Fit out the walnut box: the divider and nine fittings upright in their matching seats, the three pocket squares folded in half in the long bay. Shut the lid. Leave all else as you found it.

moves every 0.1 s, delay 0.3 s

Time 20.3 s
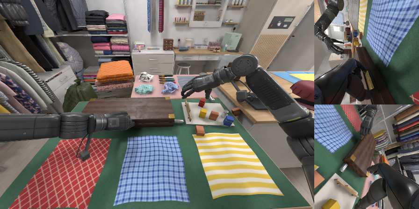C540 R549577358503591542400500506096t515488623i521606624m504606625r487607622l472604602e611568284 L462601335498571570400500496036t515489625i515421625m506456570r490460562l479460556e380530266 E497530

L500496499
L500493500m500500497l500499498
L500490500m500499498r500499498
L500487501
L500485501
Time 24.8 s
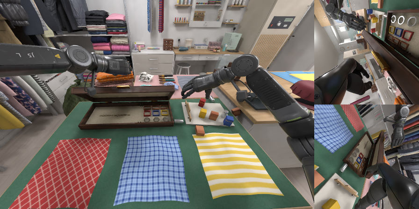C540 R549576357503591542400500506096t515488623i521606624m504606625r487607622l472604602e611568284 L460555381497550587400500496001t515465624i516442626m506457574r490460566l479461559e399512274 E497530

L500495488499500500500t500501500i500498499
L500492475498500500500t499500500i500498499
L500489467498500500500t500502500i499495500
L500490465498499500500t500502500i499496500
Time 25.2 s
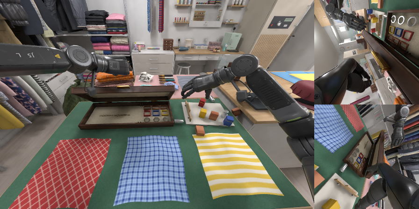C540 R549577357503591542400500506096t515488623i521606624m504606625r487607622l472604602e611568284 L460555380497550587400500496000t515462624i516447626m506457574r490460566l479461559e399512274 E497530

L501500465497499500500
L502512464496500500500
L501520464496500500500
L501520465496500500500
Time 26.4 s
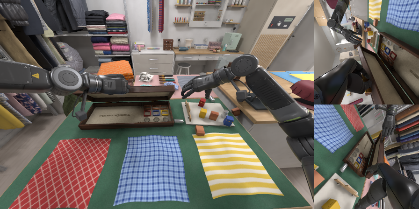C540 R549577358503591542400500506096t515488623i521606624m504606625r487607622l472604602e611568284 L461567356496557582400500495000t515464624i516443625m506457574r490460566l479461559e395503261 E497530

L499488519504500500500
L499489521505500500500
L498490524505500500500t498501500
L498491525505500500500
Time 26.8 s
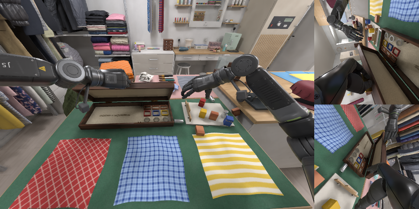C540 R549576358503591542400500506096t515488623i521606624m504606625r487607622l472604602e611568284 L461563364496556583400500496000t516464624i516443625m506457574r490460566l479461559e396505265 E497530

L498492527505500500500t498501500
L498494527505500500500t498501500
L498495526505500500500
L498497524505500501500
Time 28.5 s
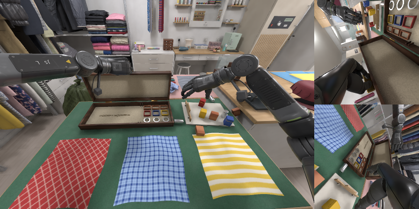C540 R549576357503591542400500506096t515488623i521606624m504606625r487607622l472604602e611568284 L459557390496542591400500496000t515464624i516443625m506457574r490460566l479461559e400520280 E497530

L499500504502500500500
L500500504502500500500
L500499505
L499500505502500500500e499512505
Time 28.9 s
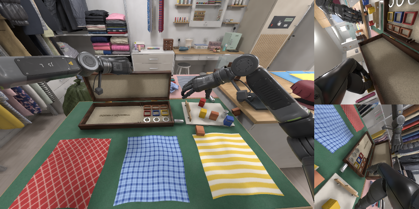C540 R549576357503591542400500506096t515488623i521606624m504606625r487607622l472604602e611568284 L459558393496540592400500496000t515464624i516443625m506457574r490460566l479461559e399523281 E497530

L499500504e497514504
L499500504502500500500
L500500505
L500501505502500500500
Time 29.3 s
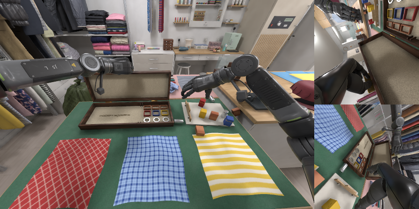C540 R549577357503591542400500506096t515488623i521606624m504606625r487607622l472604602e611568284 L459558395496538593400500496000t515464624i516443625m506457574r490460566l479461559e399526283 E497530

L499500505
Re499500502 L499500505502500500500e500514505
L499500505e500516506
L499501505502500500500e500515505
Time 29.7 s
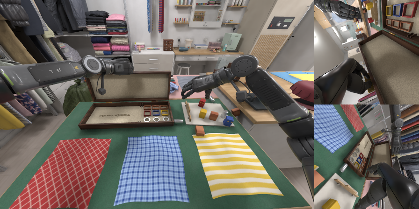C540 R549577358503591542400500506096t515488623i521606624m504606625r487607622l472604602e611568284 L459559398496536593400500496000t516464624i516443625m506457574r490460566l479461559e400530285 E497530

L500500505e501515505
L500502505502500500500e501518506
L499501504t499501501e501515505
hold
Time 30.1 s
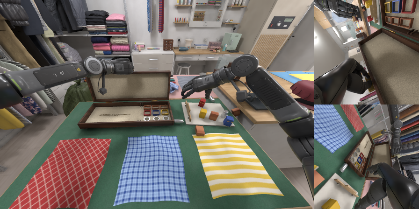C540 R549577357503591542400500506096t515488623i521606624m504606625r487607622l472604602e611568284 L459559400496533594400500496000t515464624i516443625m506457574r490460566l479461559e399534286 E497530

L499499500
hold
Lt499502500
hold
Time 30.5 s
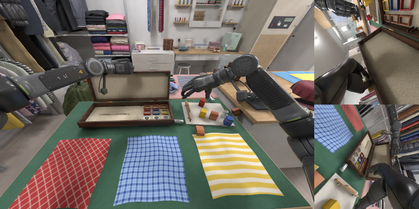C540 R549577357503591542400500506096t515488623i521606624m504606625r487607622l472604602e611568284 L459560401496532595400500496000t515463625i516443625m506457574r490460566l479461559e399539288 E497530

L500498498t499503500
L500498497
L500497496499500500500
L499497495
L500497495499500500500
L500498495
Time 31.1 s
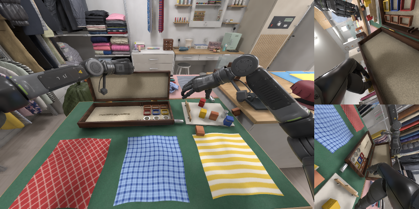C540 R549577357503591542400500506096t515488623i521606624m504606625r487607622l472604602e611568284 L459560401496533594400500496000t515464624i516443625m506457574r490460566l479461559e399538287 E497530

L500498495499500500500
L499498495
L500498495499500500500t501502501
L500498495498500500500
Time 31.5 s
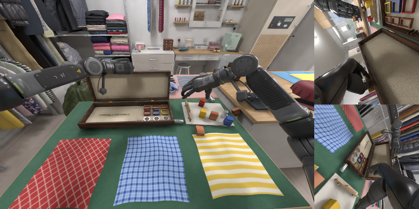C540 R549577357503591542400500506096t515488623i521606624m504606625r487607622l472604602e611568284 L459559399496534594400500495000t514465624i516443625m506457574r490460566l479461559e399536287 E497530

L500498495
L500498494498500500500t501501500
L500498492
L500497490498501500500
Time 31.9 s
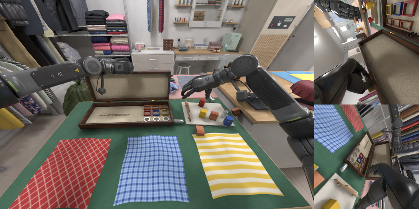C540 R549577357503591542400500506096t515488623i521606624m504606625r487607622l472604602e611568284 L459558397496536593400500495000t514465625i516443625m506457574r490460566l479461559e398534285 E497530

L501494484
L502489477499500500500t500499500
L501487472
L501487470t500501500i500498500
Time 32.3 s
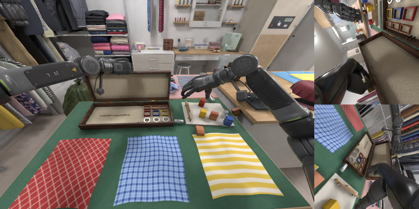C540 R549577357503591542400500506096t515488623i521606624m504606625r487607622l472604602e611568284 L459558394496538592400500496001t515466625i516443625m506457574r490460566l479461559e397531284 E497530

L497496473495498498500t500501500i500497500
L490506479490494496500i500498500
L485514482486492495500t500502500i499497501
L485514482485492495500t500501500
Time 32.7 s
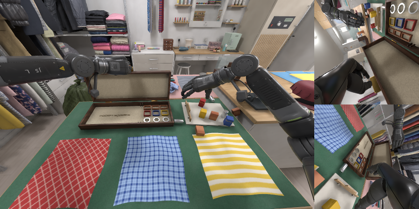C540 R549576357503591542400500506096t515488623i521606624m504606625r487607622l472604602e611568284 L460553383496539592400500495001t515466625i516442625m506457574r490460566l479461559e395520276 E497530

L484515482485491495500t500504500i499496500e498492491
L484515482485491495500t500500499i500500499e497494491
L484515482485491494500t500504500i500496500e497495492
L484514482486492494500t500501500i500499500
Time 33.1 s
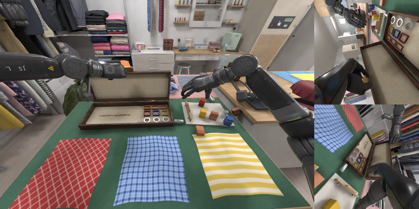C540 R549577357503591542400500506096t515488623i521606624m504606625r487607622l472604602e611568284 L454560375490556582401505484004t515467625i515439626m506457574r490460566l479461559e395512270 E497530

L484514482486492495500t500505500i500494500
L484515482485492495500t500501500i500499500
L485515483485491495500t500505500i499494500
L484515483485491495500t500501500i499499500
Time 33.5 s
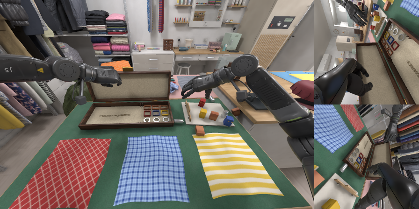C540 R549577358503591542400500506096t515488623i521606624m504606625r487607622l472604602e611568284 L447567367486573567405508470008t515470624i515437625m506456574r490460566l479461559e393509266 E497530

L484515483486492495500t500506500i499494500
L484516483486492495500t500501500i500499500
L484516483485491495500t500506500i500495500
L483515483485491495500t500501500i500499500
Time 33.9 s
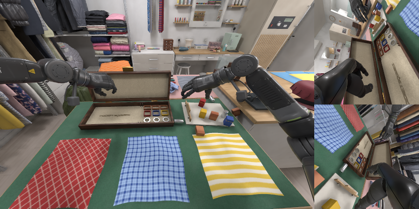C540 R549577358503591542400500506096t515488623i521606624m504606625r487607622l472604602e611568284 L439576359485588545411507456015t515474624i515432625m506456574r490460566l479461559e390509263 E497530

L483516483485491494500t500505500i500495500
L484516483486492495500t500504500i500496500
L488511487490494496500e494507499
Le496506500
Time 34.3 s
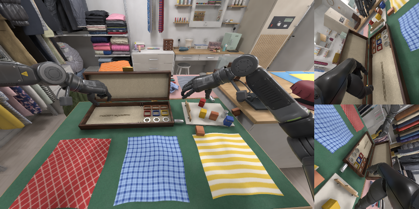C540 R549577358503591542400500506096t515488623i521606624m504606625r487607622l472604602e611568284 L432583351487596523417503444020t515478624i515428625m506456574r490460566l479461559e388511261 E497530

hold
L501499499
hold
hold
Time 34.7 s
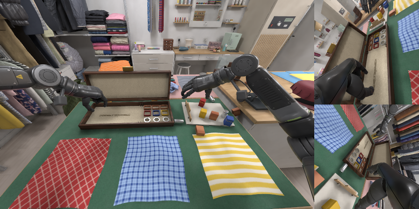C540 R549576357503591542400500506096t515488623i521606624m504606625r487607622l472604602e611568284 L429586348490598514421501439026t515481624i515425625m506457574r490460566l479461559e386512260 E497530

Rr500497501
Ri501500500m501500500r500476499l501488505
Ri502500500m502500500r501442481l505457504
Ri502500500r502440455l507437480
Rr502462451l505450456
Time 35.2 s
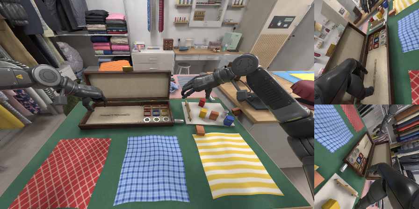C540 R549576357503591542400500506096t515488623i521606624m504606625r487606622l472604602e611568284 L429586348490598514421501439026t515481624i515425625m506457574r490460566l479461559e386512260 E497530

Rl503478458
Rr501499489
Rr501500497
R500502501t500503501i501493501m500496500r500501495l500501496
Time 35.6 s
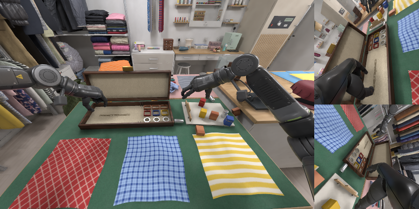C540 R549576357503591542400500506096t515488623i523606624m506606625r489540582l478540585e611568284 L429586348490598514421501439026t515481624i515425625m506457574r490460566l479461559e386512260 E497530

R501513507499500500500t500509501i501492501m500490500
R501524512498499500500t500511501i500490501m500488500
R501530515498499500500t500511500i500489500m500488500r500500499
R501529516498500500500t500512500i500488500m500488500
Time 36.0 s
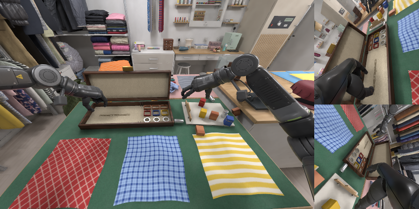C540 R549577358503591542400500506096t515488623i523604625m506606625r490540569l479538562e611568284 L429586348490598514421501439026t515481624i515425625m506457574r490460566l479461559e386512260 E497530

R501529515498500500500t500512500i500489500m500488500
R501527513498500500500t500514500i500488500m500488500
R500522509t500512500i500488500m500488500
R500516505t500511500i500488500m500488500
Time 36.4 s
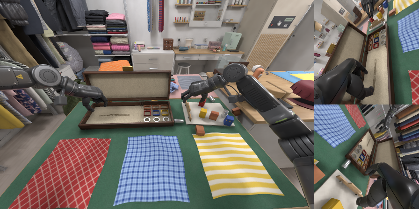C540 R549588364502592539400500506072t515502624i524589625m506590625r490540566l478539560e608572286 L429586348490598514421501439026t515481624i515425625m506457574r490460566l479461559e386512260 E497530

R500513503t500509500i500495500m501495500
R500513503t500503500i500495500m501495500
R501514503t500503500m500497500
R501512502t500500499i500498500m500499500
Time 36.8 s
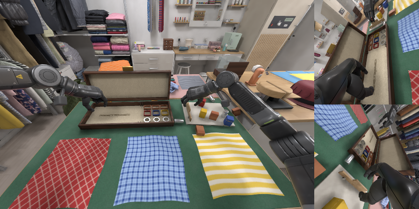C540 R549598368502593537400500506042t515518624i524574626m506575625r490540566l478539560e605576287 L429586348490598514421501439026t515481624i515425625m506457574r490460566l479461559e386512260 E497530

R500506501t500510498i499495499m500495499r500500498l500500498
Rt500502500i500499500m500499500r500501500l501500500
Rt500505499i500497499m500497499r500500499l501500499
Rt500497501i500502500m500501500r500500501l500500501
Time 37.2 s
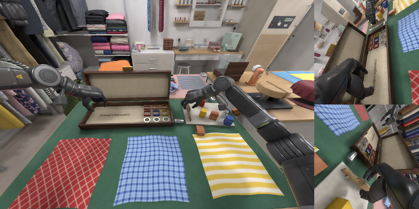C540 R550604370502593537400500506032t515523624i524569626m506570625r490540566l478539560e604579287 L429586348490598514421501439026t515481624i515425625m506457574r490460566l479461559e386512260 E497530

Ri500499500m500499500
Rt500501501i500497501m500496501
Rt500504500
Ri500495500m500495500
Rt500504500i500494500m500494500
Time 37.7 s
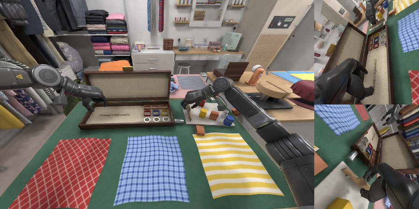C540 R549605370502593537400500506027t515525624i523567625m506568625r490540566l478539560e604579287 L429586348490598514421501439026t515481624i515425625m506457574r490460566l479461559e386512260 E497530

Rt500503501i500494500m500494500
Rt500503500i500494500m500495500
Rt500504500i500494500m500494500
Rt500506500i500494500m500494500
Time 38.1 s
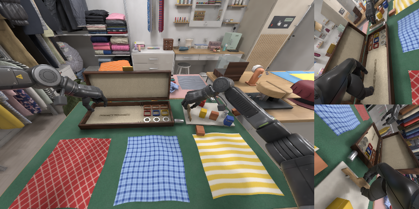C540 R549605370502593537400500506015t515530624i524561626m506561626r490540566l478539560e604579287 L429586348490598514421501439026t515481624i515425625m506457574r490460566l479461559e386512260 E497530

Ri500494500m500494500
Rt500505500
Rt500506498i499495498m500497498r500500499l501500499
Rt501514495i498493497m499494496r500500497l501500497
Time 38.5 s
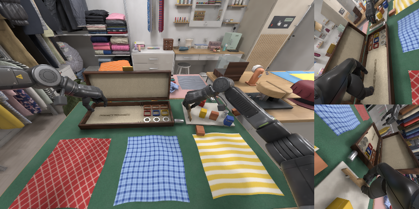C540 R549605370502593537400500506004t515535625i524554626m506554626r490540566l478539560e604579287 L429586348490598514421501439026t515481624i515425625m506457574r490460566l479461559e386512260 E497530

Rt502521491i497490495m499491494
Rr500500497l501500497
Rt502521492i497488495m499490495r500500497l501501497
R501498499
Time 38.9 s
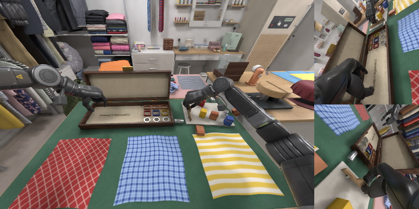C540 R549605370502593537400500506002t515536625i524552626m506552625r490540564l479539558e604579287 L429586348490598514421501439026t515481624i515425625m506457574r490460566l479461559e386512260 E497530

R501495499r500500497l500500498
R501491499r500501497l500500498
R500490499
R500489499
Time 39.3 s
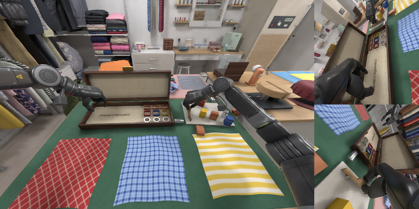C540 R549605370502593537400500506001t515537624i524552626m507552625r490540561l479540555e604579287 L429586348490598514421501439026t515481624i515425625m506457574r490460566l479461559e386512260 E497530

R500485499r500501498l500501498
R500481499
R500480499
R494481498r499501499l500501499e497489505
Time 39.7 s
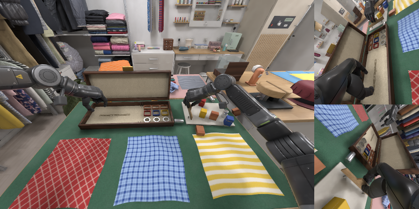C540 R550601370502593537400500506001t515537624i524552626m507552625r490541558l479540553e604577287 L429586348490598514421501439026t515481624i515425625m506457574r490460566l479461559e386512260 E497530

R477480497
R459481495500499500500
R450489494500498500500
R448496494500498500500
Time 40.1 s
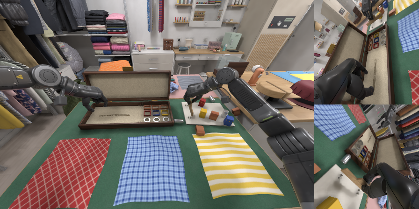C540 R548593370502593537400500506001t515537624i524552626m507552625r490542556l478541551e604574289 L429586348490598514421501439026t515481624i515425625m506457574r490460566l479461559e386513260 E497530

R447500494500498500500
R447499493501497500500
R448499493501497500500e471497514
R448499494500497501500e469496513
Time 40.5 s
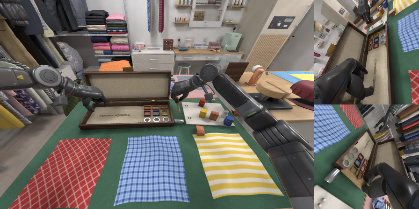C540 R527590368502593537400500503001t515537624i524552626m507552625r490542556l478542551e595572295 L429586348490598514421501439026t515481624i515425625m506457574r490460566l479461559e386512260 E497530

R448500494
R448500494500498500500
R448499494501497500500
R452501494
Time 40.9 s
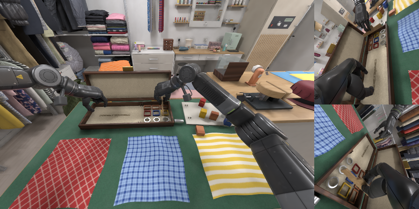C540 R505590366500593537400500499001t515537624i524552626m507552625r490542556l478542551e583571301 L429586348490598514421501439026t515481624i515425625m506457574r490460566l479461559e386512260 E497530

R465504495
R478506497
R484508498
R486509498
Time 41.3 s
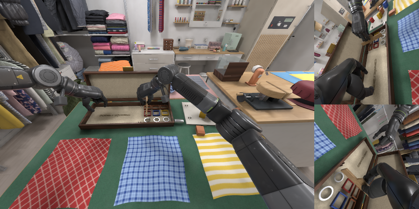C540 R484591364499593537400501496001t515537624i524552626m507552625r490542556l478542551e567570305 L430586348490598514421501439026t515481624i515425625m506457574r490460566l479461559e387512260 E497530

R492508499t503521492r500501499
R498507499
hold
hold
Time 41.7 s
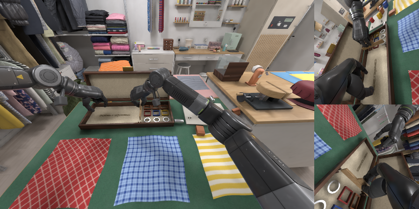C540 R477595364499593537400501497001t515537624i524552626m507552625r490542556l478542551e561571306 L430586348490598514421501439026t515481624i515425625m506457574r490460566l479461559e387512260 E497530

R501498499500499500500
hold
hold
hold
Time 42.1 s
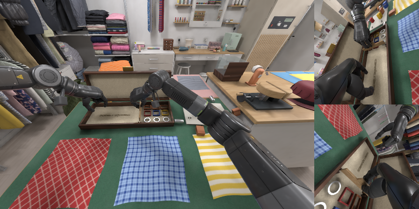C540 R477596364499593537400500496001t515537624i524552626m507552625r490543556l478542551e560573305 L430586348490598514421501439026t515481624i515425625m506457574r490460566l479461559e387512260 E497530

R501500499501500501500
R500502499502500503500
R500504499
R501504499501500501500
R501504499
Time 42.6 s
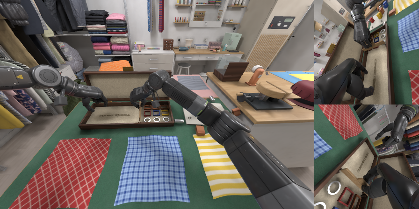C540 R476596364498593538400500496001t515537624i524552626m507552625r490543556l478542551e561573305 L430586348490598514421501439026t515481624i515425625m506457574r490460566l479461559e387512260 E497530

R501504499
R501504499
R501504500
R502505500
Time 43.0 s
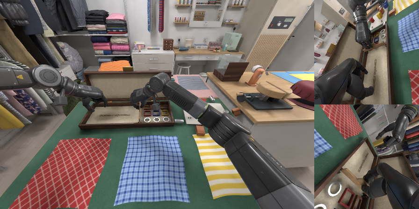C540 R476599364497592539400498496001t515537624i524552626m507552625r490543556l478542551e561575305 L430586348490598514421501439026t515481624i515425625m506457574r490460566l479461559e387512260 E497530

R501498499
R501497500
hold
hold
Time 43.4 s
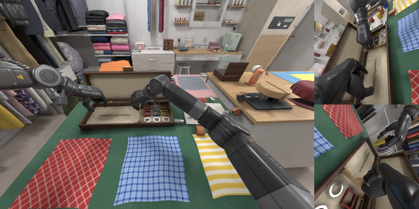C540 R476601364496592539400498495001t516537624i524552626m507552625r490543556l478542551e562576305 L430586348490598514421501439026t515481624i515425625m506457574r490460566l479461559e387512261 E497530

hold
hold
R502499500
R502498500499500499500
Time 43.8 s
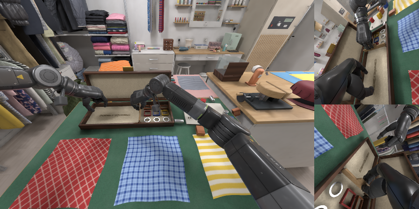C540 R476600364497592539400498496001t516537624i524552626m507552625r490543556l478542551e561576305 L430586348490598514421501439026t515481624i515425625m506457574r490460566l479461559e387512260 E497530

R502498499498500498500
R501500500497500499500
R500502500496500500500
R500503500497500500500
R501503499
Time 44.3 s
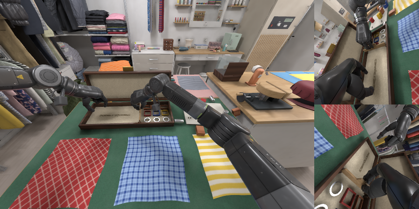C540 R476600364498593538400499496001t516536624i524552626m507552625r490543556l478542551e561575305 L430586348490598514421501439026t515481624i515425625m506457574r490460566l479461559e387512260 E497530

R501503499
R501503499t504521492
R501503499
R501504499
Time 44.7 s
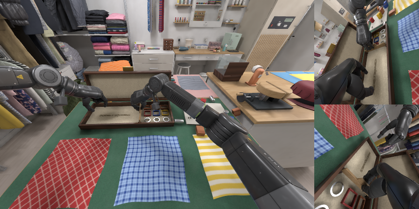C540 R476602364498594534400500496001t516537624i524552626m507552625r490543556l478542551e559575305 L430586348490598514421501439026t515481624i515425625m506457574r490460566l479461559e387512260 E497530

R501504499
R501504499
R501503499
R501503499
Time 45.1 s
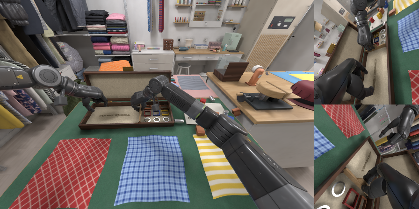C540 R476603364498594534400500496001t516536624i524552626m507552625r490543556l478542551e560576305 L430586348490598514421501439026t515481624i515425625m506457574r490460566l479461559e387512260 E497530

R501502499
hold
hold
R501500499
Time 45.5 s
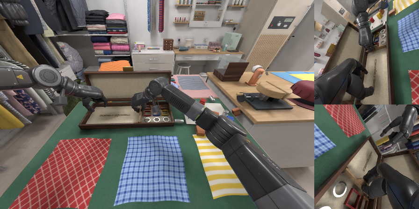C540 R476605364498594534400500496001t516536624i524552626m507552625r490543556l478542551e560577304 L430586348490598514421501439026t515481624i515425625m506457574r490460566l479461559e387512260 E497530

R502501499t503516495i497491497m499493497
Rt501505499i499497499m500497499
R502501499t500499500i500501500m500501500
Rt500499500m500501500
Rt500498500i500502500m500502500
Rt500498500i500502500m500502500
Rt500495499i500507499m500507499r500499501l500499501
